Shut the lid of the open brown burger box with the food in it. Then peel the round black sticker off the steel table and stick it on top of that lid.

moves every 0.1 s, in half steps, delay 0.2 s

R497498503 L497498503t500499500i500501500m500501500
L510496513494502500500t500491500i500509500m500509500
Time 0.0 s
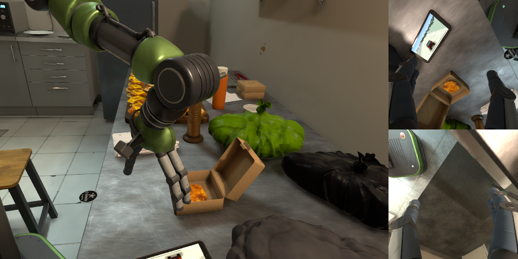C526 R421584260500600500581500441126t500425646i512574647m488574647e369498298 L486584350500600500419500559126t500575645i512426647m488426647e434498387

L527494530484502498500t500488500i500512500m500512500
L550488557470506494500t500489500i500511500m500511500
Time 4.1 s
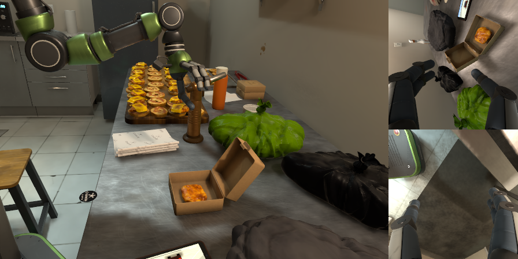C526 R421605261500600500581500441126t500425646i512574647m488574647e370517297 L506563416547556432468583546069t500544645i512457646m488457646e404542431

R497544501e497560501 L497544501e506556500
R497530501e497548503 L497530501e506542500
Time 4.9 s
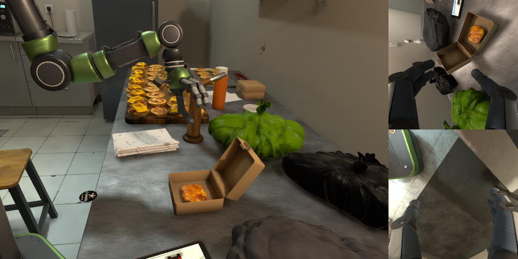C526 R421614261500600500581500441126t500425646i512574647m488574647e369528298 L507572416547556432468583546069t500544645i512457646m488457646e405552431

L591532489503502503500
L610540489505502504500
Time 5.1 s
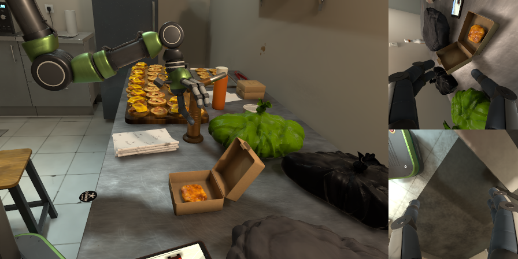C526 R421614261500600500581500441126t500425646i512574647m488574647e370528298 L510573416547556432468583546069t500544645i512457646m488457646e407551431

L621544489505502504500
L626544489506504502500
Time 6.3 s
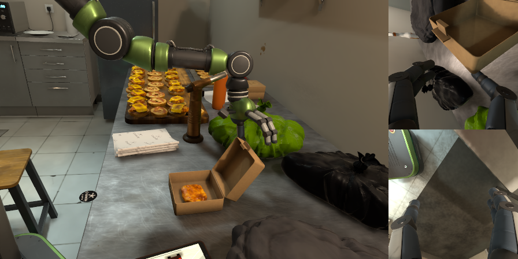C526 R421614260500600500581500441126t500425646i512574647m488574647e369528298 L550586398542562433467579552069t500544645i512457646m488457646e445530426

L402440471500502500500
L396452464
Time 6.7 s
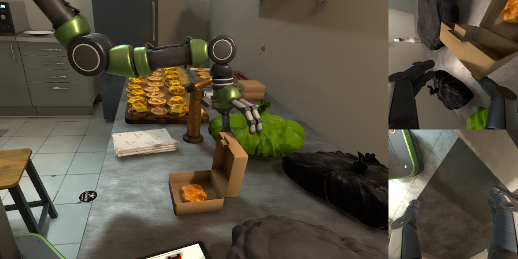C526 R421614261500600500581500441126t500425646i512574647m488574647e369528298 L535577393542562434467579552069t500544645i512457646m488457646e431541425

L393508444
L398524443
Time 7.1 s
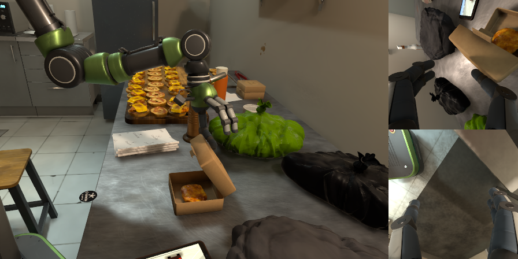C526 R421614261500600500581500441126t500425646i512574647m488574647e369528298 L518577385542562433467579552069t500544645i512457646m488457646e417548422

L439548464
L452548474
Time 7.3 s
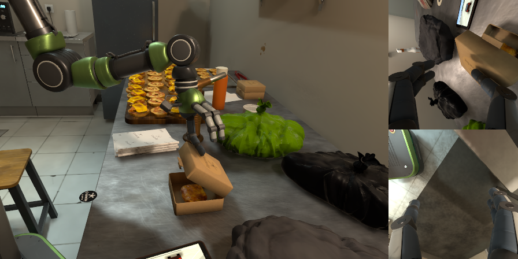C526 R421614261500600500581500441126t500425646i512574647m488574647e369528298 L511580381542562433467579552069t500544645i512457646m488457646e410550422

L462544482
L468540489
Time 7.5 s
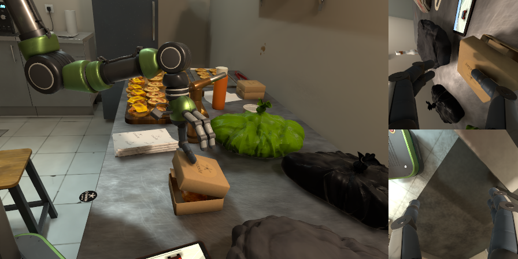C526 R421614261500600500581500441126t500425646i512574647m488574647e370528298 L507584378542562433467579552069t500544645i512457646m488457646e406552422

L474532494
L482524497
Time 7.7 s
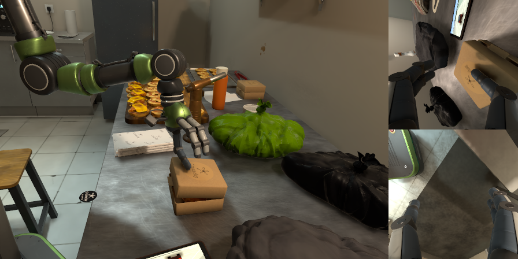C526 R421614261500600500581500441126t500425646i512574647m488574647e370528298 L505588377542562433467579552069t500544645i512457646m488457646e403552422

L488514497
hold
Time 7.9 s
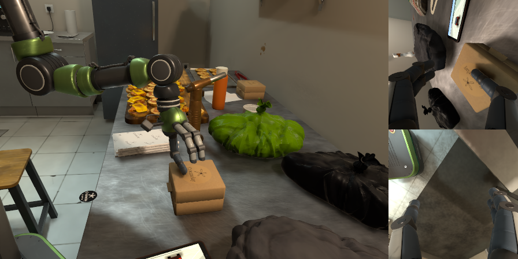C526 R421614261500600500581500441126t500425646i512574647m488574647e370528298 L503590377542561433467579552068t500542645i512457646m488457646e401553422

Lt500505500
hold
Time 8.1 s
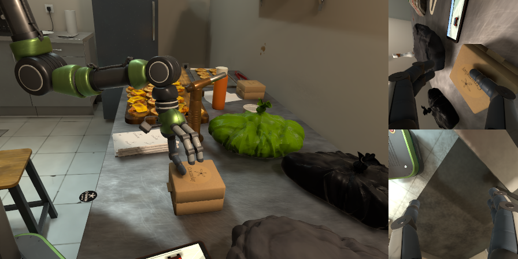C526 R421614261500600500581500441126t500425646i512574647m488574647e370528298 L503590377542561433468579552065t500540645i512457646m488457646e401553422

Lt500507500
Lt500509501
L490492498498498499500t500498501i500505500m500505500
L477470497498494499500t500497500
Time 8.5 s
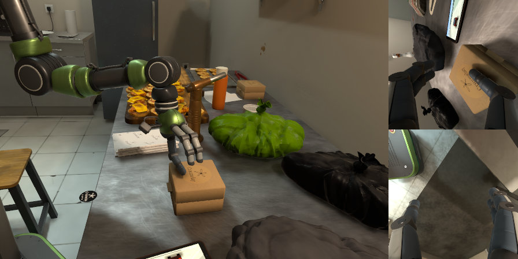C526 R421614261500600500581500441126t500425646i512574647m488574647e370528298 L503590377542562433468579552065t500539645i512457646m488457646e401553422

L448464494498486495500t500488500i500512500m500512500
L411472492496474490500t500488500i500512500m500512500
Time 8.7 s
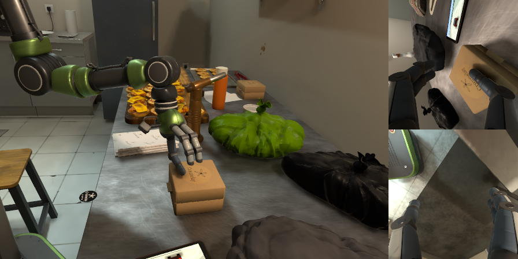C526 R421614261500600500581500441126t500425646i512574647m488574647e370528298 L501590377542561434467579552061t500538646i512460646m488460646e400553422

L376496493496464488500t500495500i500512500m500512500
L356514498495458485500t500496500i500505500m500505500
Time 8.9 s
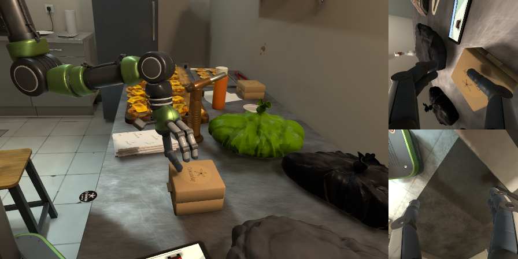C526 R421614260500600500581500441126t500425646i512574647m488574647e369528298 L496587376547560436466580550046t500530646i512467647m488467647e393554423

L352526502496458483500t500499500i500501500m500501500
L354536508496460483500t500492498i500503499m500503499
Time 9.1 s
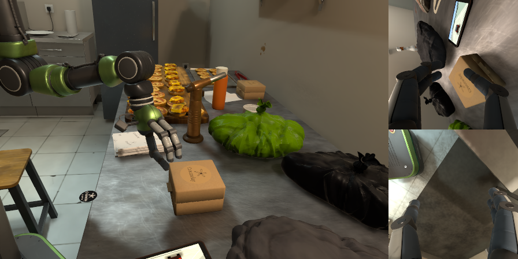C526 R421614261500600500581500441126t500425646i512574647m488574647e369528298 L485587376557558441463582545039t500529646i512473647m488473647e379555427

L357540513496464483500t500499500i500502500m500502500
L358542520496468483500t500495499i500505499m500505499
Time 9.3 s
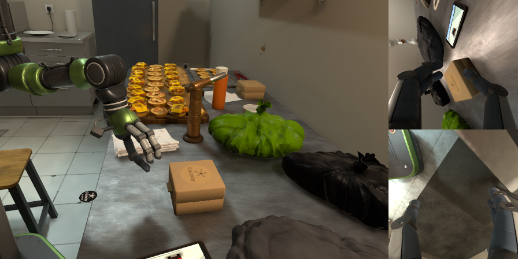C526 R421614261500600500581500441126t500425646i512574647m488574647e370528298 L474590376566554448462584540036t500526645i512473646m488473646e365554433

L358544524492476482500t500502501i500501501m500501501
R497498501 L359544527490482483500
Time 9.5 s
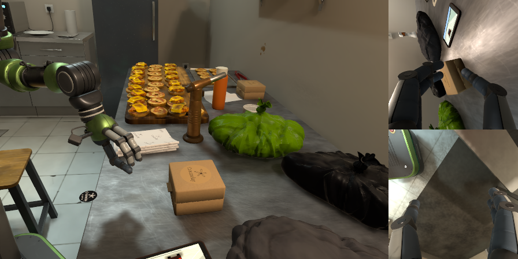C526 R421614261500600500581500441126t500425646i512574647m488574647e370527298 L460594378575550456463586535031t500524645i512476646m488476646e355550443

L362546530484490487500
L363546535482498491500
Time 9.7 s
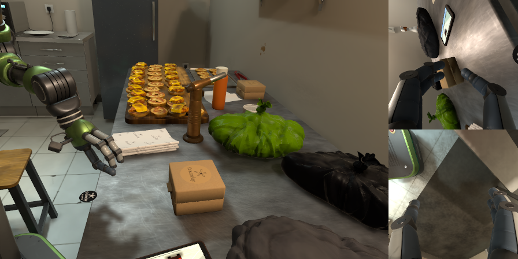C526 R421614261500600500581500441126t500425646i512574647m488574647e370527298 L451597379578546458465588531032t500525645i512475647m488475647e349545454

L375542536480504496500
L397536531481506499500
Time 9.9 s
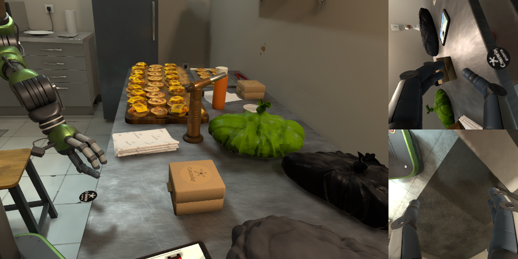C526 R421614261500600500581500441126t500425646i512574647m488574647e370527298 L440601382580541458467591527033t500526646i512475647m488475647e349540466

L427526524487506501500
L460514514491504501500
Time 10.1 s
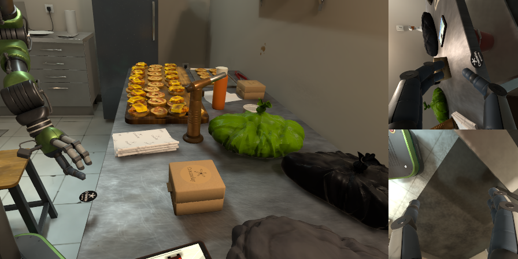C526 R421614261500600500581500441126t500425646i512574647m488574647e370527298 L431604385580539454468592522034t500526646i512475647m488475647e353535477

L482506508
hold
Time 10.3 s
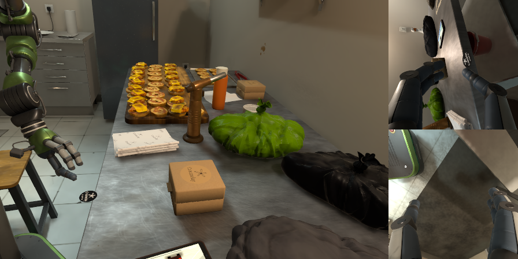C526 R421614261500600500581500441126t500425646i512574647m488574647e370527298 L427606386579537452468593520034t500526646i512475647m488475647e357533482

L496500500
hold
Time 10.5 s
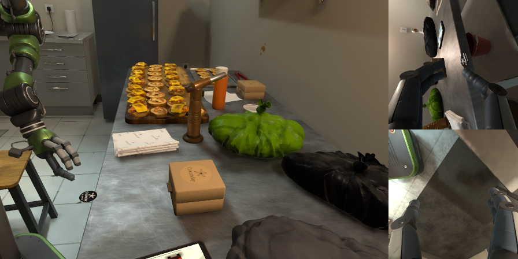C526 R421614261500600500581500441126t500425646i512574647m488574647e370527298 L426606387579537451468593519034t500526646i512475647m488475647e358533483

hold
L502522501495500491500t500499500i500502500m500502500
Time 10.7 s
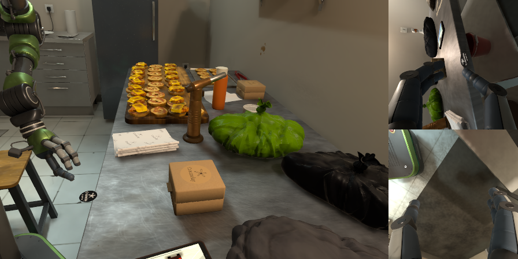C526 R421614260500600500581500441126t500425646i512574647m488574647e370527298 L426606386579537451468593519034t500526646i512475647m488475647e358533483

L505544498490498483500t500496500i500504500m500504500
L509570495485500472500t500496499i500504499m500504499
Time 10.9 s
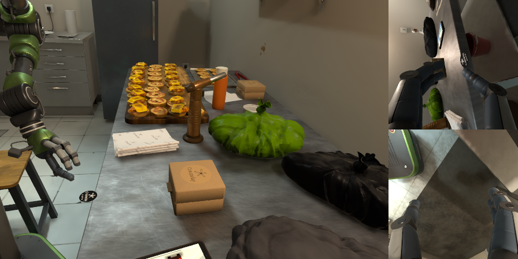C526 R421614261500600500581500441126t500425646i512574647m488574647e370527298 L426606387579536451469593519033t500526646i512475647m488475647e358533483

L512580492481500468500t500497500i500504500m500504500
L522568483483502474500t500498499i500502499m500502499
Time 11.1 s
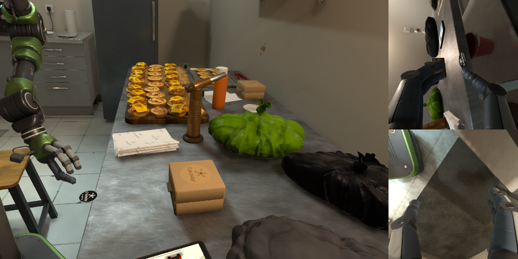C526 R421614261500600500581500441126t500425646i512574647m488574647e370527298 L427611386582529451475596515028t500523645i512478647m488478647e363535482

L533546477488502482500t500495499i500505499m500505499
L536522476t500496500i500505500m500505500
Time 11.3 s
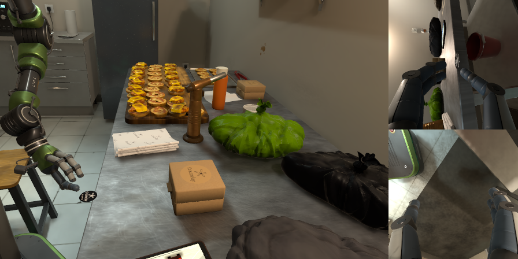C526 R421614261500600500581500441126t500425646i512574647m488574647e370527298 L430619385584517448485599509024t500521645i512480646m488480646e367538479

L530508480t500497501
L518502488t500497501i500504501m500504501
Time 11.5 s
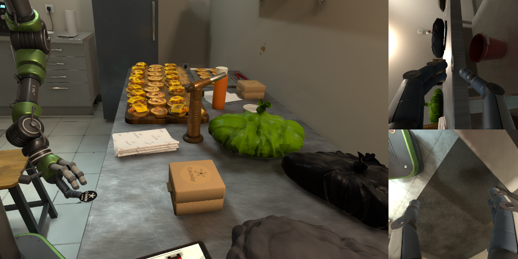C526 R421614261500600500581500441126t500425646i512574647m488574647e370527298 L432620383584515448488599508019t500519645i512483646m488483646e362541473

Lt500496500i500505500m500505500
L503500499t500495500i500505500m500505500
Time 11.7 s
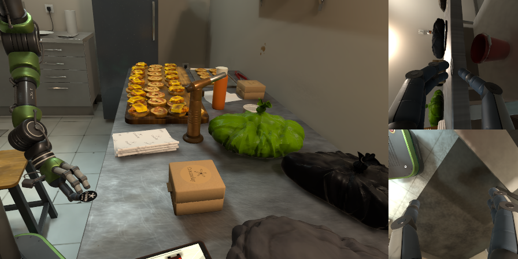C526 R421614260500600500581500441126t500425646i512574647m488574647e370528298 L434620382584514448488599507016t500517645i512485647m488485647e359542470

Lt500495500i500506500m500506500
Lt500496500i500505500m500505500
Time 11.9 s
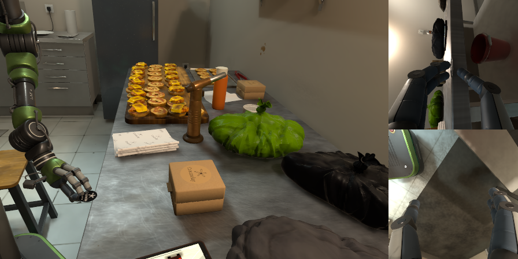C526 R421614260500600500581500441126t500425646i512574647m488574647e370527298 L435621381584514448488599508010t500515645i512488647m488488647e359542470

Lt500495500i500506500m500506500
Lt500495500i500505500m500503500
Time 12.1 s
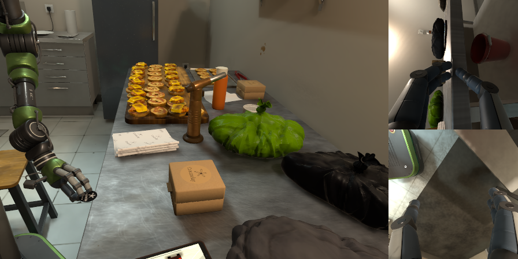C526 R421614261500600500581500441126t500425646i512574647m488574647e370527298 L435621381584514448488599508004t500512645i512491647m488491647e359542470

Lt500495500m500500499
Lt500498499i500502499m500504498
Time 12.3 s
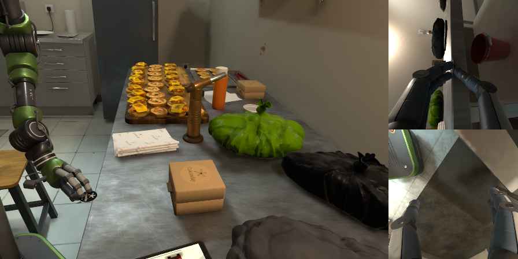C526 R421614261500600500581500441126t500425646i512574647m488574647e370527298 L435620381584514448488599508000t500509645i512494647m488492647e359542470

Lt500494497i500506497m500508497
Lt500490494i500509495m500511495
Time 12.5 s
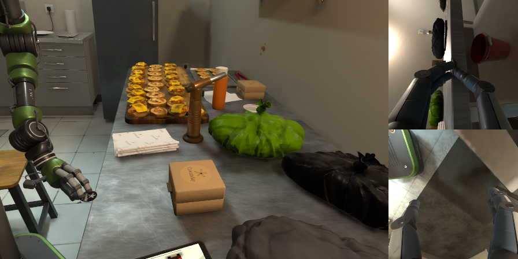C526 R421614261500600500581500441126t500425646i512574647m488574647e370527298 L435620381584514448488599508000t500508646i512494647m488492647e359542470

Lt500489494i500510495m500510496
L499500502
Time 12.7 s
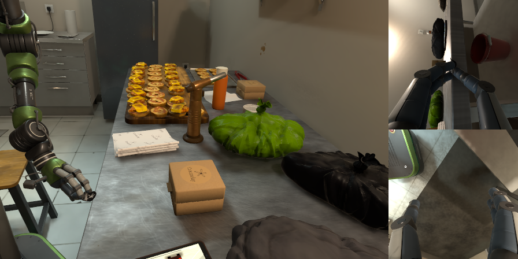C526 R421614261500600500581500441126t500425646i512574647m488574647e370527298 L435620381584514448488599508000t500507645i512495647m488494646e359542470

Lt500491496i500510496
hold
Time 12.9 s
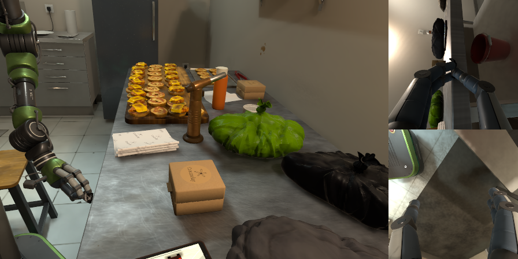C526 R421614261500600500581500441126t500425646i512574647m488574647e370527298 L435620381584514448488599508000t500506644i512495646m488496645e359542470

hold
L504490502503498503500
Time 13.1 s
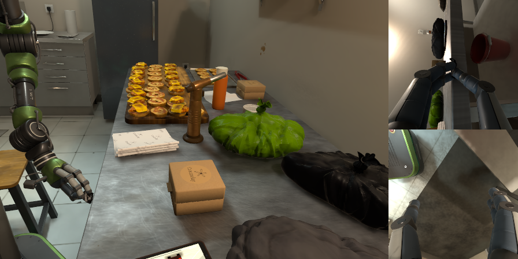C526 R421614261500600500581500441126t500425646i512574647m488574647e370527298 L435621382584514448488599508000t500506644i512496646m488496646e358542469

L506480502505498509500
L507462503509498515500
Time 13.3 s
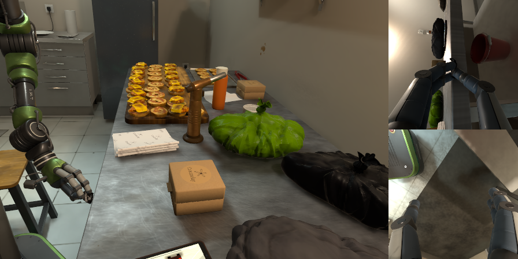C526 R421614261500600500581500441126t500425646i512574647m488574647e370527298 L435620382584515448487599508000t500506644i512496646m488496646e358542469

L509446499513500521500
L513430490518506525500
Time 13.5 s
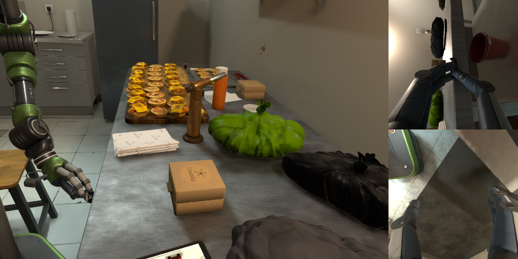C526 R421614261500600500581500441126t500425646i512574647m488574647e370527298 L436618382584519449484598510000t500506644i512496646m488496646e356541469

L520422478521512524500
L529436460524522521500
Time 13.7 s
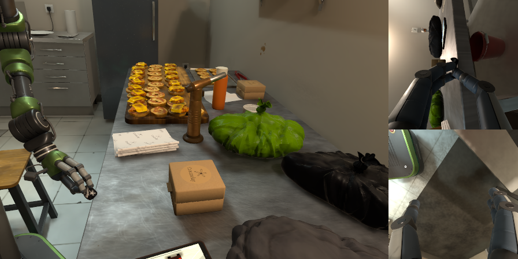C526 R421614261500600500581500441126t500425646i512574647m488574647e370527298 L437613382583527450478596515000t500506644i512496646m488496646e351540469

L542456446525530512500
L558474437525536508500
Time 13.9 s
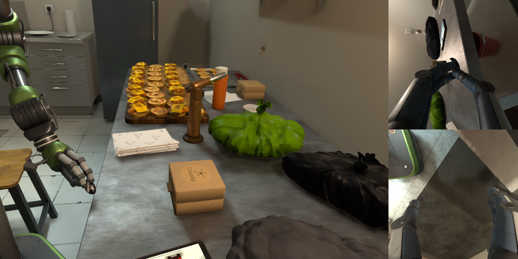C526 R421614261500600500581500441126t500425646i512574647m488574647e370527298 L440607378577537448472593524000t500506644i512496646m488496646e348540465

L569480437525540508500
L577478443523542507500
